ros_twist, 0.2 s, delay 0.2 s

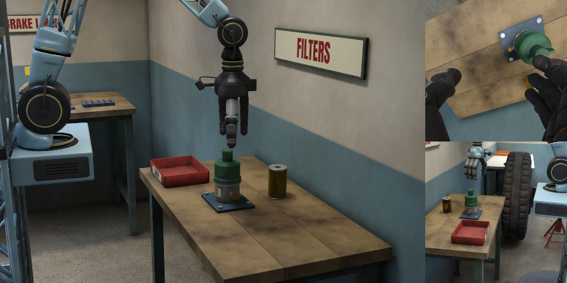R 558 -117 245, 0 0 -100, 33 94 0, 105, tips 0 -67 177, 30 61 178, 0 61 178, -30 61 178. Camera 138 -1504 616, 24 93 -26, 97 -25 0

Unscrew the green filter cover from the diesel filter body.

twist: {linear: {x: 0.025, y: 0.172, z: -0.044}, angular: {x: -0.02, y: 0.05, z: -0.26}}
gripper: {position: 0.106}
thumb: {thumb_x: 0.000, thumb_y: -0.023, thumb_z: -0.002}
index: {index_x: 0.000, index_y: 0.021, index_z: 0.000}
middle: {middle_x: 0.000, middle_y: 0.021, middle_z: 0.000}
ring: {ring_x: 0.000, ring_y: 0.021, ring_z: 0.000}
